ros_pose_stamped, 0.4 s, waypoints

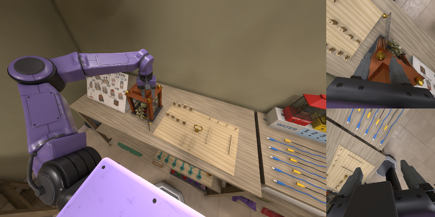R 462 -479 400, 0 0 -100, -71 -71 0, 94. L 501 315 253, 0 0 -100, -45 89 0, 45. Base. Head 26 50. Camera 119 34 692, 58 28 -77, 44 -90 0
right_pose: {position: {x: 0.4617, y: -0.4793, z: 0.3999}, orientation: {x: 0.924, y: -0.383, z: 0.002, w: 0.001}}
right_gripper: {position: 0.0940}
left_pose: {position: {x: 0.5006, y: 0.3153, z: 0.2528}, orientation: {x: -0.231, y: 0.973, z: 0.001, w: 0.001}}
left_gripper: {position: 0.0447}
base: {forward: 0.0000, left: 0.0000, turn_left: 0.000}
head: {pan: 0.455, tilt: 0.873}

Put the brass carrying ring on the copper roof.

right_pose: {position: {x: 0.4620, y: -0.4793, z: 0.3998}, orientation: {x: 0.924, y: -0.383, z: 0.002, w: 0.001}}
left_pose: {position: {x: 0.5067, y: 0.2433, z: 0.2799}, orientation: {x: -0.291, y: 0.957, z: 0.000, w: 0.001}}
